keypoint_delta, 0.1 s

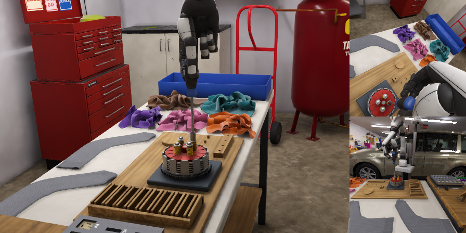R 35 202 1013, 0 94 -33, -3 33 94, 25, tips 21 43 176, 34 90 178, 9 89 178, -14 60 80, -31 60 73. Base. Camera 506, -1 30 95, 100 4 0

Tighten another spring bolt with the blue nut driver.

R516500497456505522482495489t502518495i498491497m500492497r500500500l501500500 B500500500
